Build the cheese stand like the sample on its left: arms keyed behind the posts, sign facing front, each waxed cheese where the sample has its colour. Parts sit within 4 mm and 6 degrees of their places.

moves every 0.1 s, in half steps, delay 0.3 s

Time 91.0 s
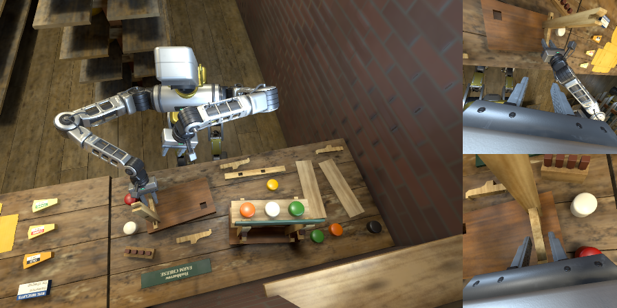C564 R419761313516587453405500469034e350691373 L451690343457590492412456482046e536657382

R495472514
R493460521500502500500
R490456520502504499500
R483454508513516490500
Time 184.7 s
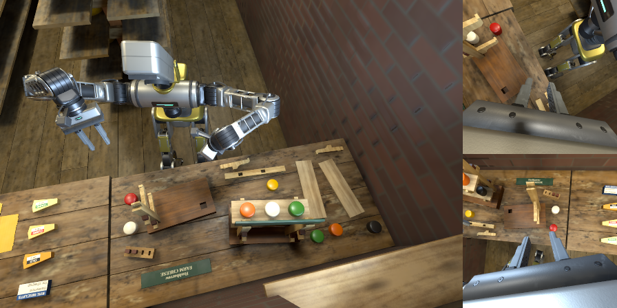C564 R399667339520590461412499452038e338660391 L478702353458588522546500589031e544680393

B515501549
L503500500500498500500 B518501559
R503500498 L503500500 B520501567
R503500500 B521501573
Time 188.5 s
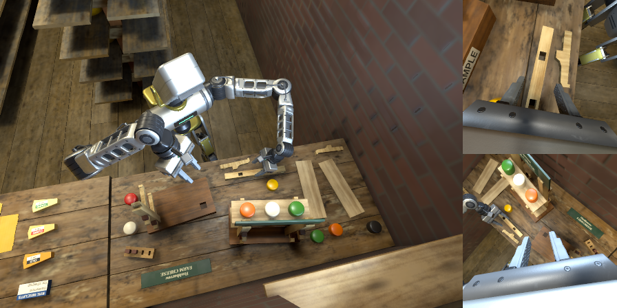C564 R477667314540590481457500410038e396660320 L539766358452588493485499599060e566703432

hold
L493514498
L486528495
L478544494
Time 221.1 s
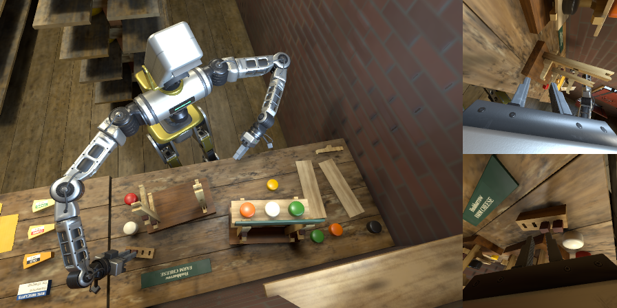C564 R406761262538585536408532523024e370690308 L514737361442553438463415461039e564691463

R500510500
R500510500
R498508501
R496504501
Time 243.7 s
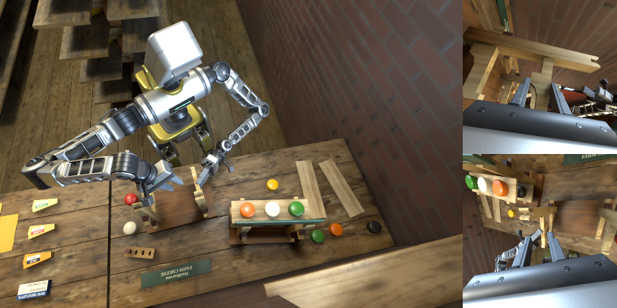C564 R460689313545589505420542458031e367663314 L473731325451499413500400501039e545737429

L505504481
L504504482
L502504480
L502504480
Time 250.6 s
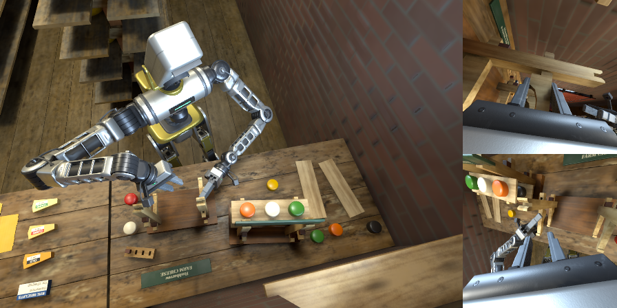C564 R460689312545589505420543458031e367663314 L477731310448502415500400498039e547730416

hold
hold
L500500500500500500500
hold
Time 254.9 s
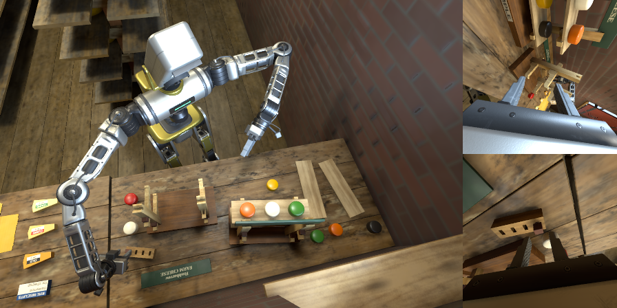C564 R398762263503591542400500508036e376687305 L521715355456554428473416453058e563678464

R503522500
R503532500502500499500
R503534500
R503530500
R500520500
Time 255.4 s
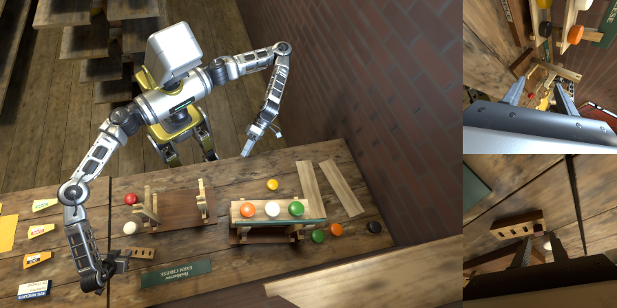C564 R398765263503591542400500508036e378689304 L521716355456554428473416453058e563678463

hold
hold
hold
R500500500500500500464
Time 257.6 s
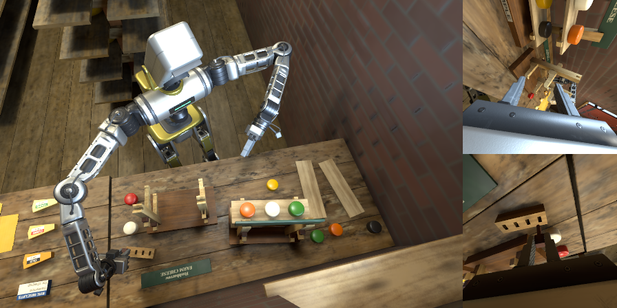C564 R403753264504591542400500508019e375682305 L521716355456554428473416453058e563678463

R601426532500490500500
R604432533500488497500
R607438533500486497500
R608442535500486497500
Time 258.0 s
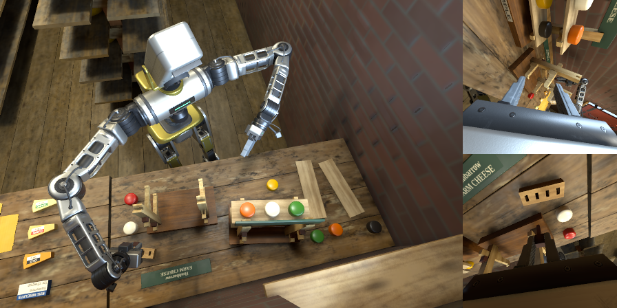C564 R422736270500590543400499504019e381674304 L521716355456554428473416453058e563678463

R610446536500486497500
R612452539500488497500e580472498
R613458541502488499500e589474504
R610466543500492500500
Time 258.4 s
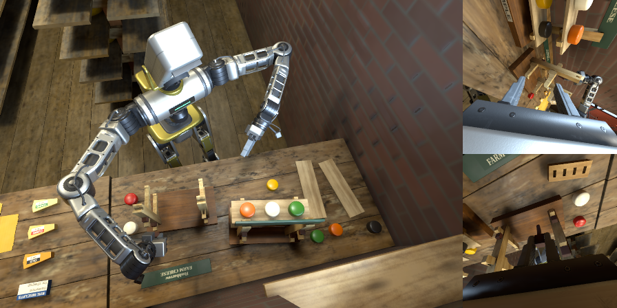C564 R445722277498591542400500494019e395669302 L521716354456554428473416453058e563678463

R603476547500496500500
R584488546500498500500
R562498543
R539506533501500502500
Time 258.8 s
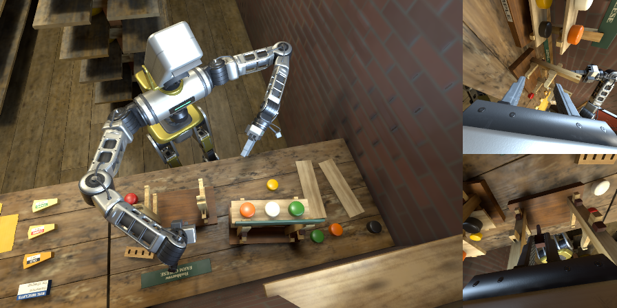C564 R469714286495591542401501487019e413665303 L521716355456554428473416453058e563678463

R518508524
R506504511
hold
R500500500
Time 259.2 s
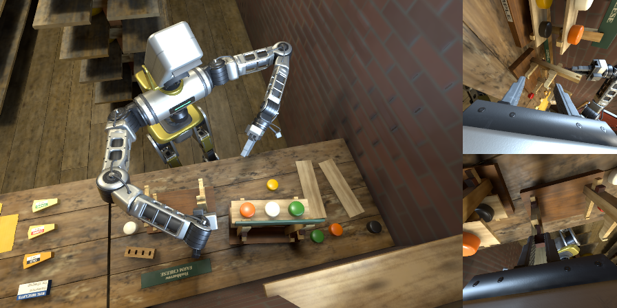C564 R480714294493590542401500486019e420665304 L521716355456554428473416453058e563678463

hold
hold
R500504503
R499506506499500498500
R501508507
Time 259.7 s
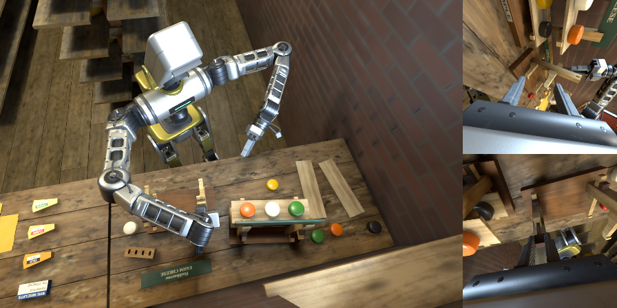C564 R481714295494590543401500486019e420665304 L521716355456554428473416453058e563678463

R501508507
R501510504
R500512500
R500512500
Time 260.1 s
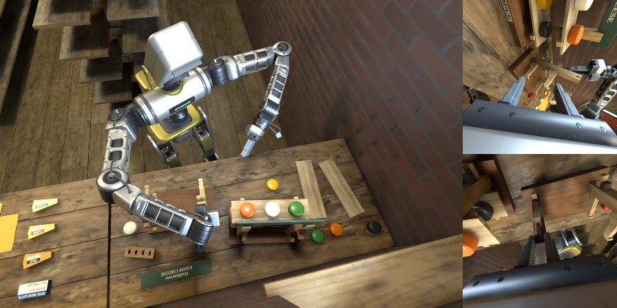C564 R481715296494591542401500486019e419665304 L521716355456554428473416453058e563678463

R500512500
R500512500
R500512500
R500512500
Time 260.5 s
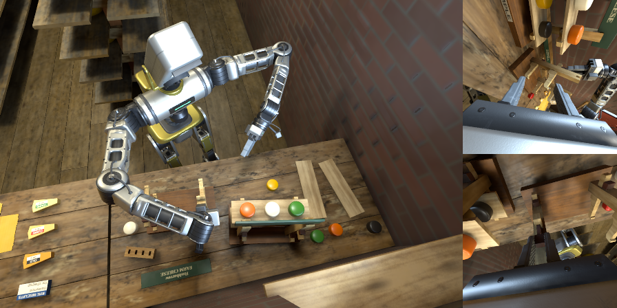C564 R481718297494591542401500486019e418666304 L521716355456554428473416453058e563678463

R500512500
R500510500
R500510500
R500512500
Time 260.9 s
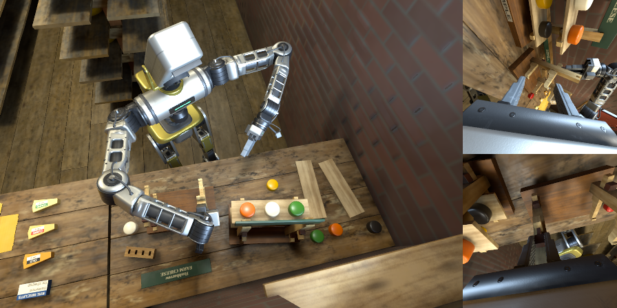C564 R481720297494591542401500486019e418667303 L521716355456554428473416453058e563678463

R500512500
R500512500
R500510500
R500506500
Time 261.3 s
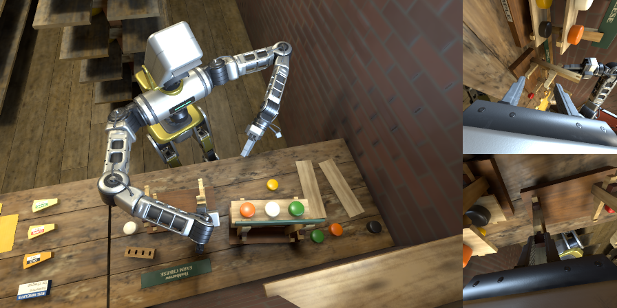C564 R481723297494591542401500486019e418668303 L521716355456554428473416453058e563678463

hold
R500504500498500501500
hold
R500500500500500500500
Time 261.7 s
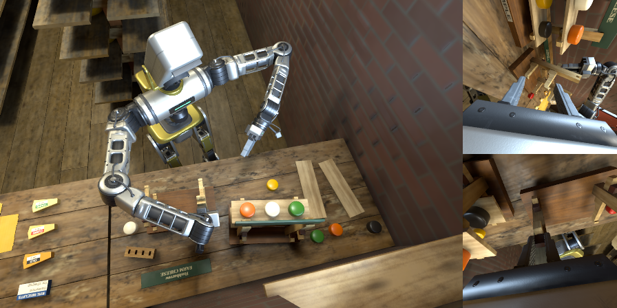C564 R481724297494591542401500486019e418669303 L521716355456554428473416453058e563678463

hold
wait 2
R500500500500500500512
hold
hold
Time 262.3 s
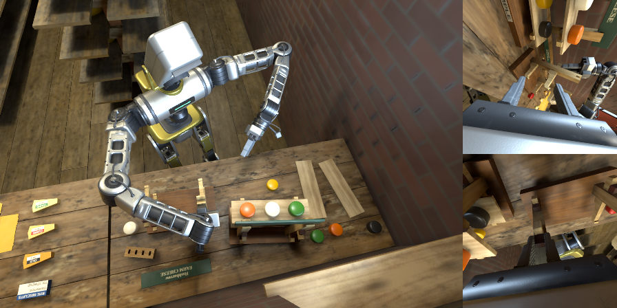C564 R481724297494591542401500486019e418669303 L521716355456554428473416453058e563678463

hold
R500486497 L504492505503500498500
R501470494 L509482511509500495500
R500452490 L514470522517500489500
R497442487498502501500 L518464529525500486500
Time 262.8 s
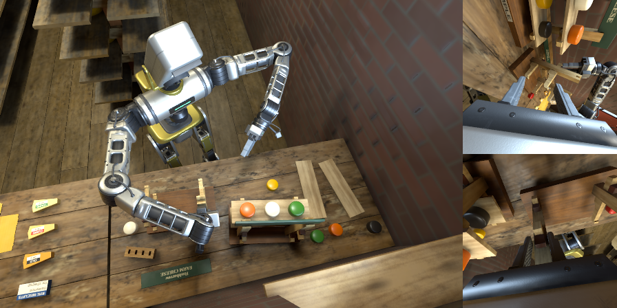C564 R481724297494591542401500486031e418668303 L521716355456554429473416453058e563678464

R493432478495508504500 L519462531526500485500
R489428466491514505500 L517466528523500487500
R479418450482520506500 L510474520515500490500
R470408439476526508500 L507484512508500494500
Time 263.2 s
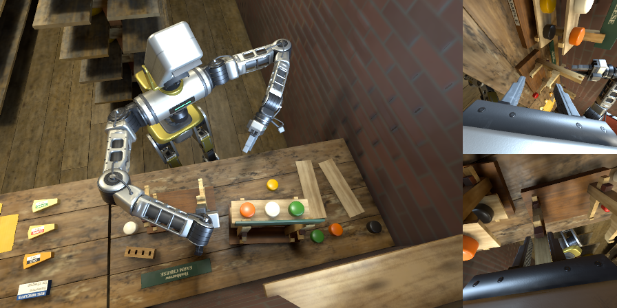C564 R480713294494591541401500487031e420664305 L524709360461567437466426442058e562674464

R465406436472528507500
R464412442474528505500 L501498502
R467428452478524504500
R472444464482518504500
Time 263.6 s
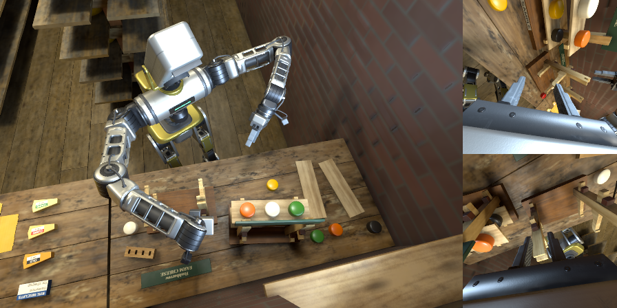C564 R474693281496596527400494507031e420655308 L527704363466575444462434435058e562671464

R479462476488510501500
R485476487493506501500
R492490493496502501500
hold
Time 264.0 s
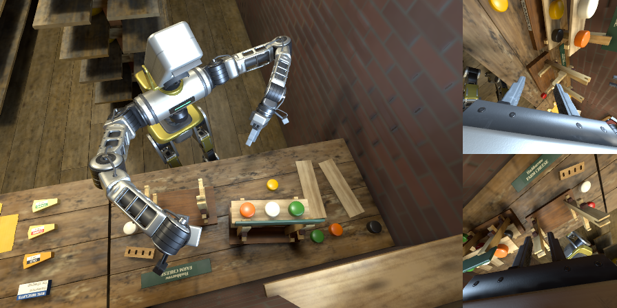C564 R469681274497599515402494521031e420649311 L527704363466575444462434436058e562671464

hold
hold
hold
B497500504
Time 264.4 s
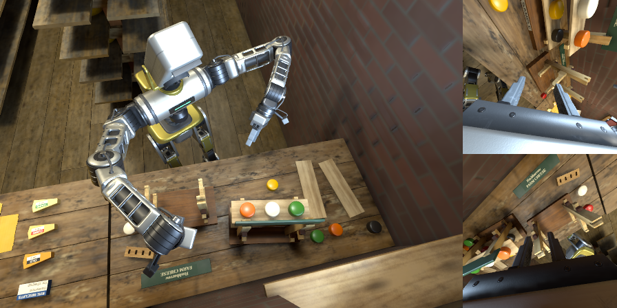C564 R467679273496599513403494522031e419648311 L527704363465575444462434436058e562671464

B488500514
B476499529
R499496506 L499498506 B463499544
R502496506 B452498556
L499498506 B445497565
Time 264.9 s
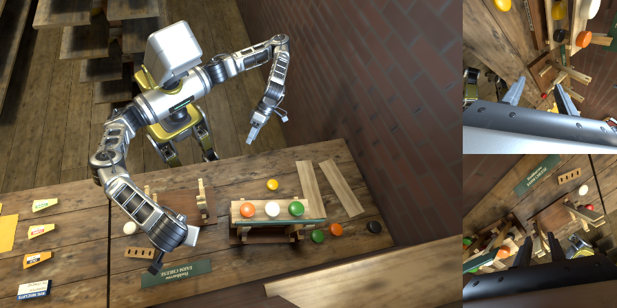C564 R470679277496599513402493518031e421648314 L526704370468575442464434434058e557671473

B441496571
B439496573
B440496571
L500500500 B445496566
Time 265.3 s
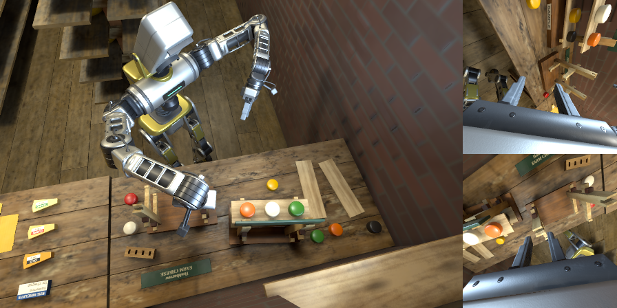C564 R482679306493599512400494497031e426648329 L517704409481575437479434428058e529671510

B453497557
L502502496 B463498545
L502502496 B475499531
R502502496 L502502496 B488500515
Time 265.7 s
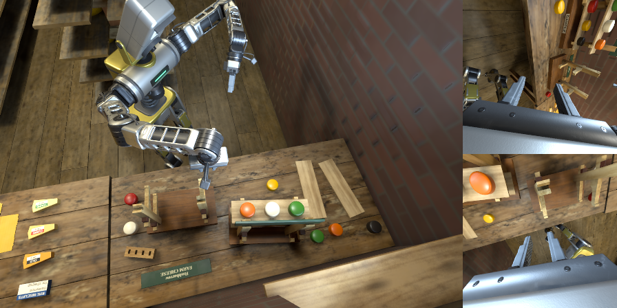C564 R486678330491599510402494480031e427648345 L503704437492575434491434426058e493672543

R501504494 B501500505
L503502495 B511500505
B520500511
B529501517
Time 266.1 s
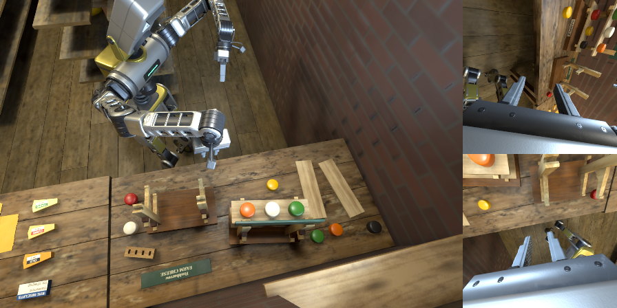C564 R487678338491599510404494474031e427648350 L498704446496575434496434425058e482671551

B537501522
B544501526
B551501530
R501500502 L501500502 B558502534
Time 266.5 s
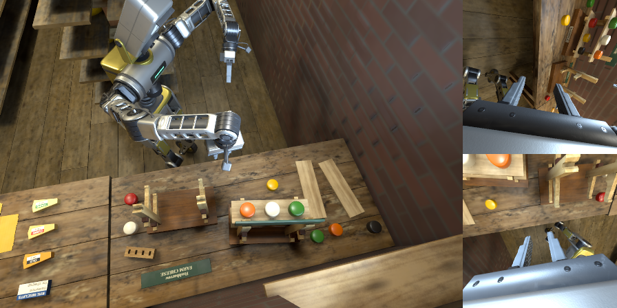C564 R503679337491599509405494470031e442648346 L508704446499575434499434425058e488671550

B563502537
B566502540
B569503541
B571503542
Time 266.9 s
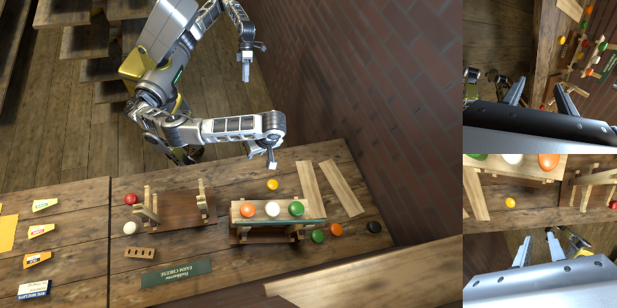C564 R536679339490599508408494461031e474648342 L531704447505575434507434425058e500671550

B571503542
B570503542
B567503540
B564502538
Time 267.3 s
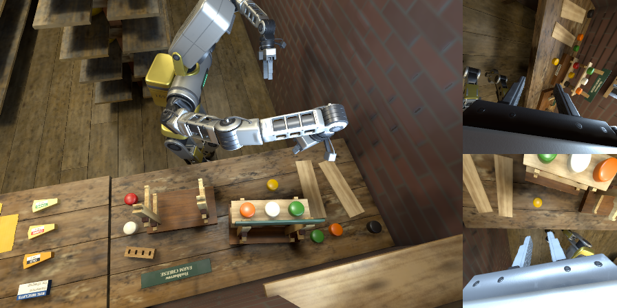C564 R577679346489599507414494450031e516648342 L559704453513575435516434427058e515671551

B560502535
B554501532
B547501528
B540501524
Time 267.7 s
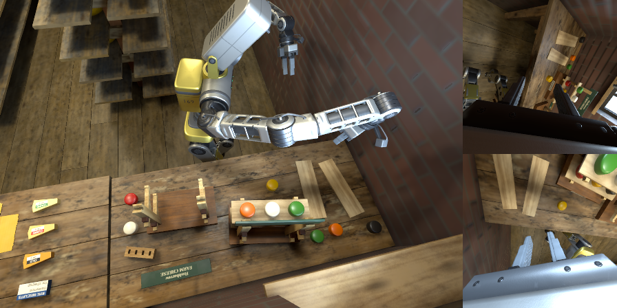C564 R614679357488599506420494440031e553648346 L584704461521575437524434429058e529671553

B532501519
B523500514
R498498497 B514500509
L498498497
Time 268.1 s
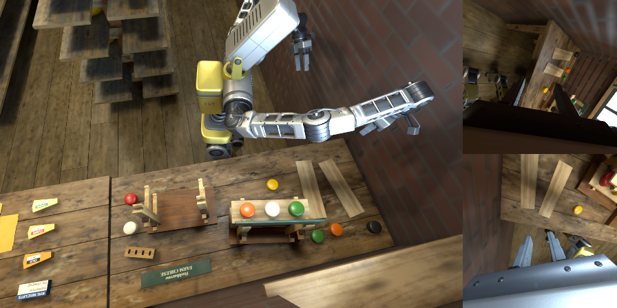C564 R637679367487599505425493434031e577648351 L599704468525575439529434431058e538671556

hold
hold
hold
hold
